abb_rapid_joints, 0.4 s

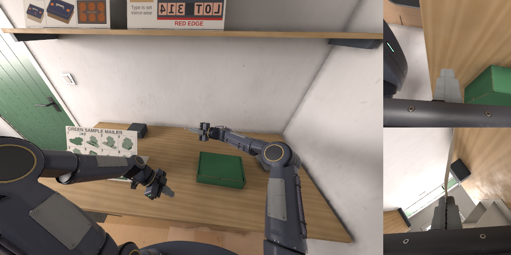R joints 3 65 23 60 -124 -35 6, 710 85 1033, 41 88 -23, -50 1 -86, 0. L joints 19 15 12 128 21 43 -110, 324 138 959, -4 -62 -79, 100 2 -7, 0. Torso joints 524. Base. Camera 60 24 1556, 79 7 -61, 10 -100 1
T_ROB_R: MoveAbsJ [3.0,65.4,22.7,60.4,-124.1,-35.2,5.6], vmax, fine, tool0;
T_ROB_R: g_MoveTo 0.3;
T_ROB_L: MoveAbsJ [19.0,15.3,12.1,128.5,20.5,42.9,-110.0], vmax, fine, tool0;
T_ROB_L: g_MoveTo 0.0;
Set_torso [523.9];
Set_base [0.0,0.0,0.0];

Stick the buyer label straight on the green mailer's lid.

T_ROB_R: MoveAbsJ [10.2,58.8,24.2,70.5,-121.7,-36.3,0.3], vmax, fine, tool0;
T_ROB_R: g_MoveTo 0.5;
T_ROB_L: g_MoveTo 0.8;
Set_base [0.0,-0.1,0.0];
